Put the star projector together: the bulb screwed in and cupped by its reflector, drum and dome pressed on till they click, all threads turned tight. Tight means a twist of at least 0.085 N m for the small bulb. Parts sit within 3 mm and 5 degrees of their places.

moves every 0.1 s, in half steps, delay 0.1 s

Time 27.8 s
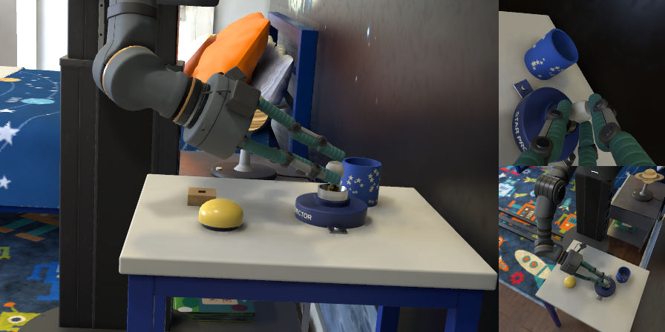C514 R528564495590540518535409522026e459482509

R499508497
R499506497498500503500
hold
R500506500
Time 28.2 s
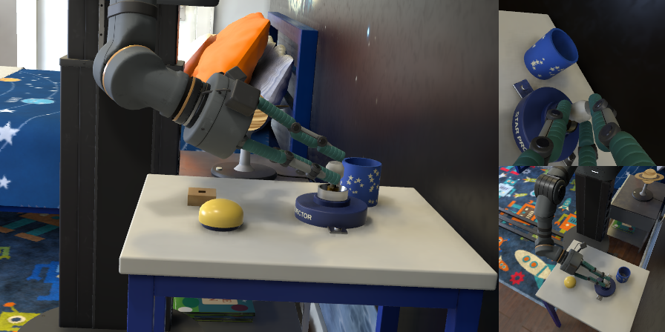C514 R528564495590540517536409523026e459482509

hold
R498504499500498504500
hold
R500506500
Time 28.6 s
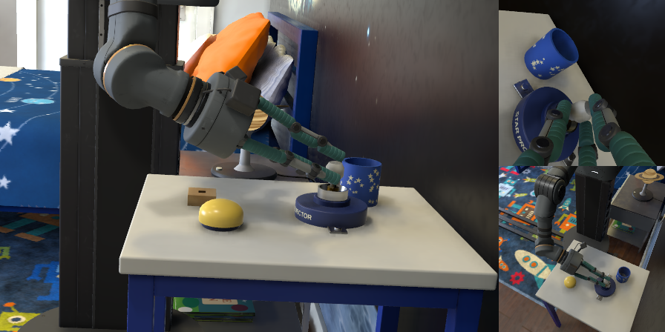C514 R528564495590540518536410523026e459481508

R500506500499500502500
R497504501
R499504502
R500506500
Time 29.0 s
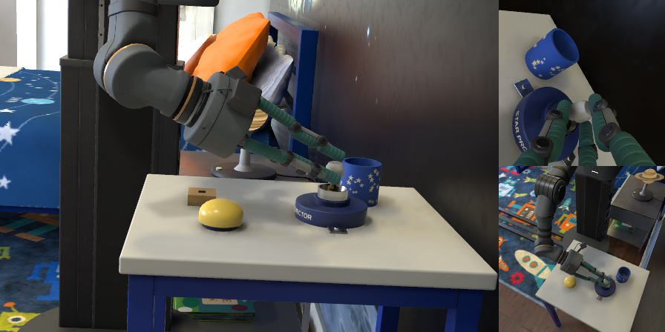C514 R528564495590540518536410523026e459481508

hold
R500504500
hold
R498504499
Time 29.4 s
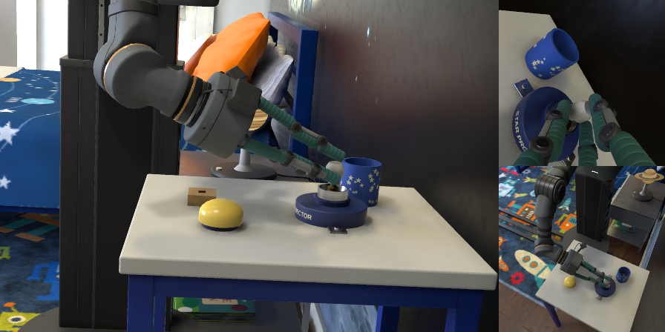C514 R528564495590540518536410523026e459481508

R497504498
R497506501
R496504502
hold
R495506504
